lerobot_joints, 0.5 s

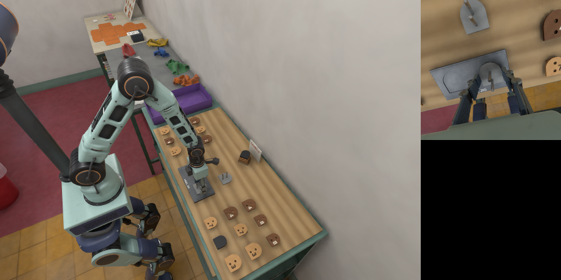R joints 5 35 -4 127 7 18 -14, 400 -51 55, 0 0 -100, -1 -100 0, 58. Torso joints 387. Base. Camera 216 -612 995, 28 62 -73, 90 -44 -3
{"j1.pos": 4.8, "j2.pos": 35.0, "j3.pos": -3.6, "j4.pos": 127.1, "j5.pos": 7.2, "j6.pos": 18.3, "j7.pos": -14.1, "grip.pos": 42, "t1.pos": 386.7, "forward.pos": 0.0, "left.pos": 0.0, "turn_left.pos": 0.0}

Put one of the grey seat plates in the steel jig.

{"j1.pos": 4.9, "j2.pos": 36.2, "j3.pos": -3.4, "j4.pos": 126.8, "j5.pos": 7.3, "j6.pos": 17.4, "j7.pos": -14.2, "grip.pos": 34, "t1.pos": 386.6, "forward.pos": 0.0, "left.pos": 0.0, "turn_left.pos": 0.0}
